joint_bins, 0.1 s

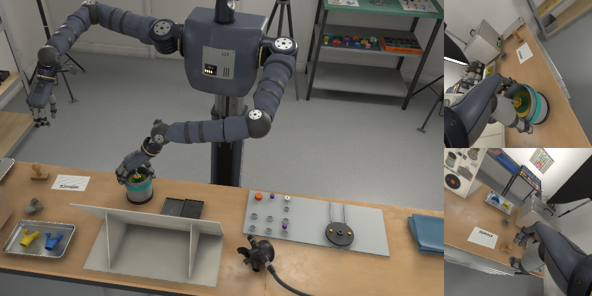R joints 61 103 -67 105 91 -46 5, 438 -540 235, 0 -1 -100, 100 0 0, 31, tips 14 24 124, 24 70 125, 6 70 125, -10 40 66, -21 39 59. L joints 76 0 -98 78 66 -45 15, 489 -190 94, 4 3 -100, -34 94 2, 96, tips 14 9 124, 21 -104 125, 4 -102 126, -12 -98 122, -28 -98 106. Torso joints 833. Base. Camera 1375 335 1112, -73 -18 -66, -26 96 3

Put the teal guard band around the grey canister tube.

128 128 128 128 128 128 128 84 128 128 128 128 128 128 128 128 128 128 128 128 128 128 128 128 128 128 128 128 128 128 255 128 129 128 128 126 127 128 127 128 128 127 128 128 127 128 128 128 128 128
